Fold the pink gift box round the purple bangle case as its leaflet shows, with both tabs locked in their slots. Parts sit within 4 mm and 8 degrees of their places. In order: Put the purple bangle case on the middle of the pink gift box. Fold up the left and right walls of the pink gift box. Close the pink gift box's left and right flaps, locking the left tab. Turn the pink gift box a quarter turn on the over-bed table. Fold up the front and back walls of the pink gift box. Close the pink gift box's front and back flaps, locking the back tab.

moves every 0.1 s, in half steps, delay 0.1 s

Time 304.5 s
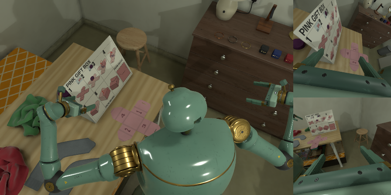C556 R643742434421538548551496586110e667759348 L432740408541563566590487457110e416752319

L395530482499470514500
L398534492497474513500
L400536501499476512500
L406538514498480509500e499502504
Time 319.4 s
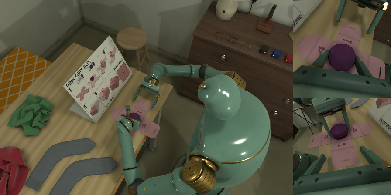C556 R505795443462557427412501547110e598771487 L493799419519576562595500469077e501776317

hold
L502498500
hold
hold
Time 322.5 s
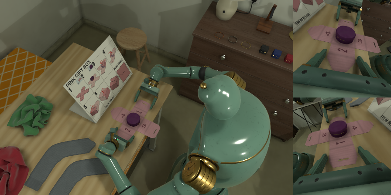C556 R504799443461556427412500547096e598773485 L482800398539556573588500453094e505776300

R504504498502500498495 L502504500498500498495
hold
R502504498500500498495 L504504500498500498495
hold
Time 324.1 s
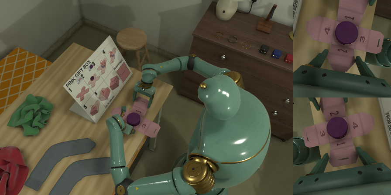C556 R502788438484593468412501547087e573752489 L484793401517593531589499454087e488757314

R495492490513500493500 L507494507487502507500
R498498498500500500500 L502500502498502500500
R503504506490500505500 L500502496510502495500e508522485
R507512511479500510500 L497508492521502488500
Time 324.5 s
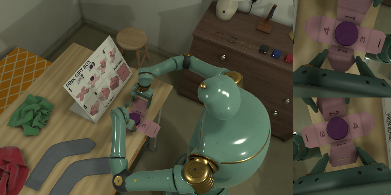C556 R501786436488597477412501547087e567749487 L485792403513597522589499454087e486752320

R510518515469500515500 L497512488530502483500
R512528517460500520500 L494518485540502478500
R512532519458500523500 L494522485542500477500
R509522511471502515500 L497514490527500485500
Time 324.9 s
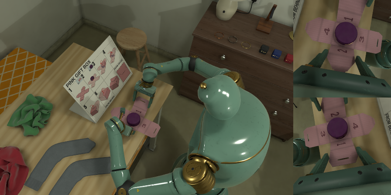C556 R503790440478588457412501547087e580758490 L483794400524588542588499453087e491762310

L500504496510498495500
hold
hold
R500500500500502500523 L500500500500498500523
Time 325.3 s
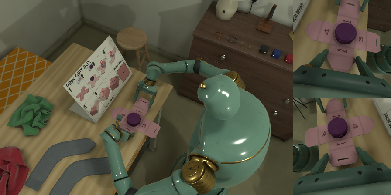C556 R504793442473580447411501547087e587762490 L483796399529580552588499452087e495766305

hold
hold
hold
R502496502 L500496498500498498500
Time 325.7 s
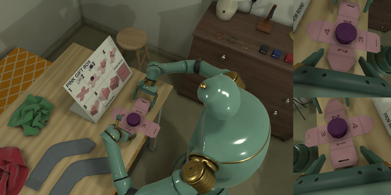C556 R504793442472580447412501547110e587763490 L483796399529580552588499453110e495766305

R505486508498504496500 L493482487500494496500
R510476517493512493500 L485468473499488490500
R515472527484528484500 L480464462496474478500
R520474534477544474500 L477470456490458467500
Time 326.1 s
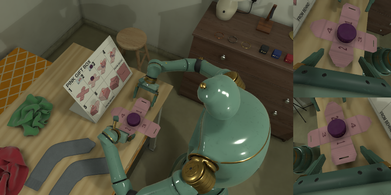C556 R505789444472579446416506553110e588761491 L481791395530579554591493460110e495765302

R520480534470554465500 L479480458485446457500
R517486532470556463500e526510499 L482486464485444453500e514510482
R510492519481536476500 L490492479491464471500
R505498506 L497498494497488490500
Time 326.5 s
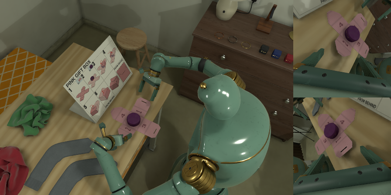C556 R509785452469575441446537576110e595762493 L476787387532575558592462498110e497765296

hold
hold
R504508504489516487460 L504496500496482484460
R507516507475534474460 L504494500491464469460
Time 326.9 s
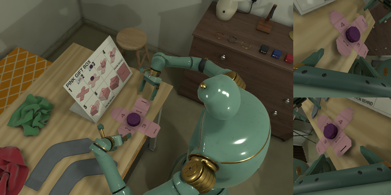C556 R509785452469574441450540577109e596762492 L476787386532574559591459502110e497766296

R507516505473540469460 L504498500490458461460
R504512502473542469461 L502504500492458459476
R500516498472542465500 L502512502491458455500
R500520496472542463500 L504516504493458452500e525534511
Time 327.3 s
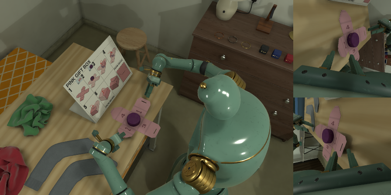C556 R510789453467569435487564575030e599766490 L477787386534568565569435532046e500770296

R500522496474540465500 L502520504493462452500
R499522494477534470500 L504520504495468456500
R495516486482524480500 L507516511499478468500
R490508477485514490500 L512510521500488480500
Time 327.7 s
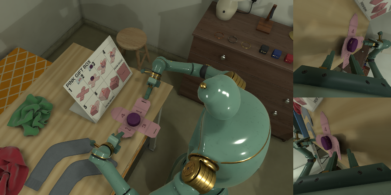C556 R510794452465564432524576560030e600771487 L477792388538559572533419549046e506776298

R483500468491508495500 L512500523501494490500
R480492464e478516482 L512490521
R482472462498500502500 L512472521
R482454466 L512458521504500500500
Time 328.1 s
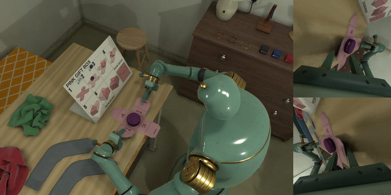C556 R506793445464562430530579554030e597775483 L480791393539556573525417550046e507779301

R485454471494500505500 L514456523508500497500
R487462473492500505500 L515462525510500495500
R487468475488500505500 L515472527513500493500
R488470477487500507500 L515478527517500492500
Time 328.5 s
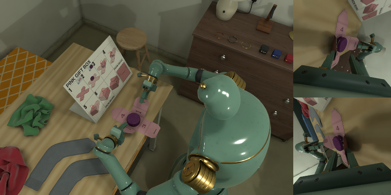C556 R502784438462558427527582551030e592775482 L483782398540550576523414545046e506779305

R487476475485500510500 L515486527517500492500e521522526
R487480473483500510500 L515490527517500492500
R487484473481500510500 L515498525517500490500
R487488473477500512500 L512504523517500490500
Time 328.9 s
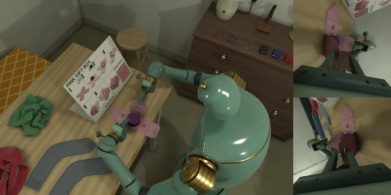C556 R499779433459546421522589540030e590778478 L486780404543537582517407533046e510783310

R487492475475500513500 L512512521515500492500
R490494479475502513500 L512516517515500492500
R495496486485502510500 L507512509
hold
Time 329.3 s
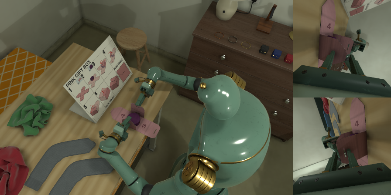C556 R497778428456528415514596524030e590784471 L488782408545525585511403522046e515787314

R500500498498500500500
R500500500
hold
hold
L502506500502498500500
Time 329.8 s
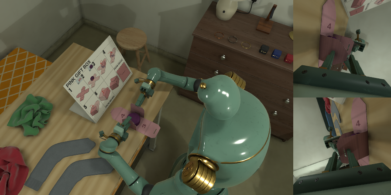C556 R497778428455526414513597523030e591784470 L488783408545525586511403522046e515787314

L502514500
R502498498498498502500 L502518498
L500518498
L502518500494500503500
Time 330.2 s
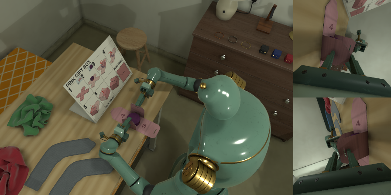C556 R497778428456525414512597522030e591784470 L488785408545524586511403521047e517788314

R502500500498500500500 L502520502485500508500
L503518506479500510500
L502510504479500510500
R500498500498500502500 L498494496494500503500
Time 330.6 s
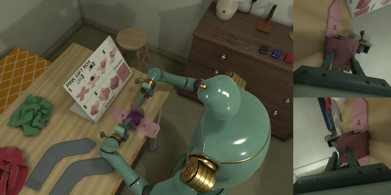C556 R497778428456524414512597521030e591785469 L488787408544532584515405529048e515787313

L495478492513500493500
L497466494521500490500e517510508
R502496500498498502500 L502468496519500490500
R502498500 L502482498
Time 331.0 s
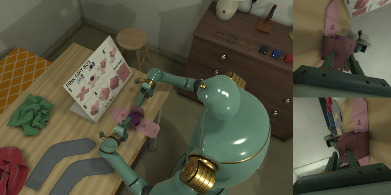C556 R497778428456523413511597521030e591785469 L488783407544527586512404524046e515787313

R500500500500500500500 L500494500504500498500
hold
hold
L500500500500500500476
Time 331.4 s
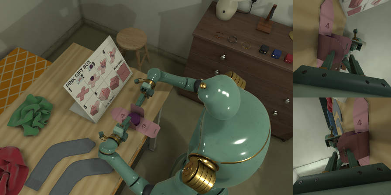C556 R497778428456522413510597520030e591785469 L488781407545521587510402519046e516788314

hold
hold
hold
hold
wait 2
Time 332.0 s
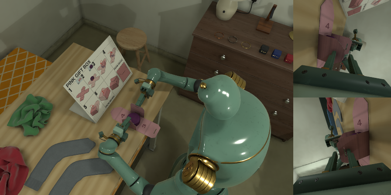C556 R497778428456522413510597520030e591785469 L487781407545521587510402519023e516788314

hold
L502500500
R500504498504500498500 L502506500496500502500
R500512496506502495500 L502512500492500505500
R500514498507502493500 L500514500490500505500
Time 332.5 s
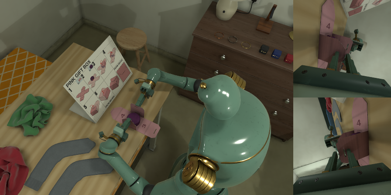C556 R497778428456525414512597522030e591785469 L488782407545524586511403521022e516788314

R502512500509500493500e496498502 L500514500488500505500
R502512502512500495500 L500512498487500507500
R502514502511500493500 L500514496485498508500
R502514502513500491500 L500514496481500510500
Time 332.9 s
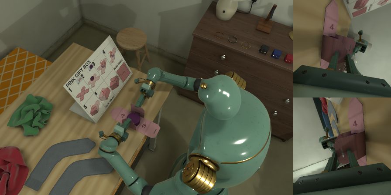C556 R497780428456532416515595528032e590784470 L487783407543532584515405529024e514786313

R502512502517498490500 L500514498477500510500
R502512502519498490500 L500512498475500513500
R502512504519500490500 L498512496475500513500
R502510504519500490500 L500512496475500513500
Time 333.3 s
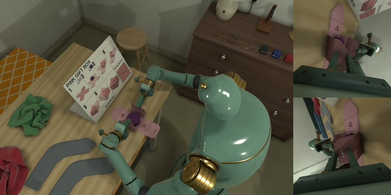C556 R498781429459545421521589540032e589781474 L487785406539549578523413544024e510783311

R502510504519498490500 L500510496475500513500
R502512504517498490500 L500510496473500513500
R504512504517500490500 L500512496473500513500
R504514504519500490500 L500514498473502513500
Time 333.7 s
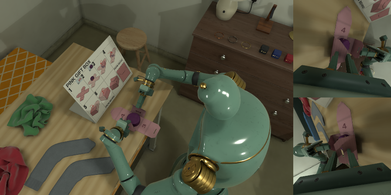C556 R498784430464558427528581551031e586777478 L486787405534567567530425559023e504778311

R502514502515500492500 L500512498475502513500
R500500500504500498500 L500498500494500505500e497496506
R500482498492500505500 L502484502515500492500e516518500
R500472496485500510500 L502476502527500485500
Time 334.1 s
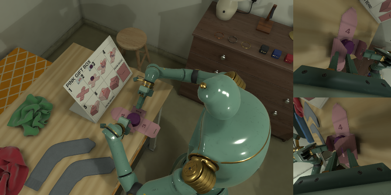C556 R498785430466565432531576557030e584774480 L486788405530574560534433566022e500774312

R500472498481500510500 L502474502529500485500
R500482500486500505500 L500484502519500492500
L500494500508500497500
hold
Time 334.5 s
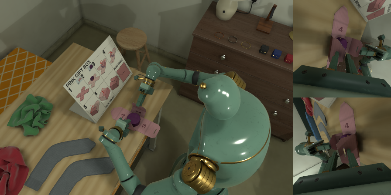C556 R498780430463555426526583549030e586776478 L486784405536561570528421554022e504778311

hold
hold
hold
R522500538494500505500 L497496492515500492495
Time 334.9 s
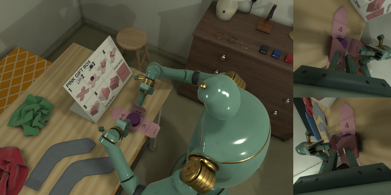C556 R498781430463555426527583548030e586776478 L486784405536561571528421554022e504778311

R540500572491500509500 L495492486529500485500
R535506563496500504500e546498517 L497490488521500488500
R517520532504500498500 L500492496
R503548506510500495500 L500496500
